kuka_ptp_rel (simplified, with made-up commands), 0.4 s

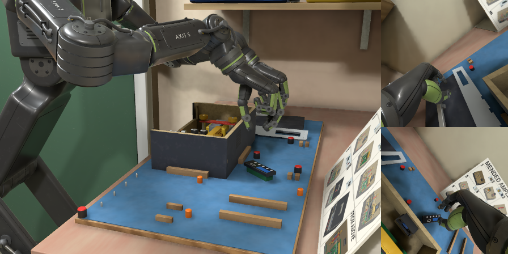R joints 60 44 -69 106 38 -73 51, 534 -180 127, 2 -8 -100, 99 14 0, 21, tips 14 29 125, 24 65 125, 6 65 126, -10 40 66, -22 39 59. L joints 40 31 -48 95 21 -62 38, 584 139 88, 18 -3 -98, -97 17 -18, 8, tips 15 -31 124, 16 -64 125, 6 -44 74, -10 -40 66, -21 -39 60. Torso joints 444. Base. Camera 532 -1081 390, -16 94 -29, 99 16 -1

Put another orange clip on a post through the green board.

R: PTP_REL {A1 -0.36, A2 2.05, A3 0.47, A4 -17.56, A5 9.82, A6 16.14, A7 -14.76}
R: GRIP(22.0)
L: PTP_REL {A1 -0.09, A2 -0.02, A3 -0.03, A4 -0.08, A5 -0.09, A6 0.14, A7 0.03}
L: GRIP(7.8)
SET_torso({t1 1.1})
